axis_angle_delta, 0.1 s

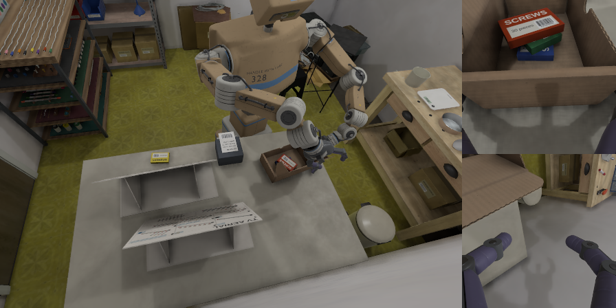R 593 -79 296, 30 62 -73, 32 65 68, 64, tips 0 -41 146, 0 40 147. L 441 31 19, -11 -84 -53, -99 13 0, 126, tips 0 91 135, 0 -90 136. Base. Camera 742 -608 973, -43 29 -85, 49 87 6

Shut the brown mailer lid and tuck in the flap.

right position: 1.5 -0.1 -2.0; rotation: 0.82 0.42 -0.38 9.1; gripper: 6.4; index: 0.0 0.0 0.0
left position: 0.0 -0.1 -0.2; rotation: -0.11 -0.70 0.71 0.1; thumb: 0.0 0.0 0.1; index: 0.0 0.0 0.0
base: 0.0 0.0 0.0
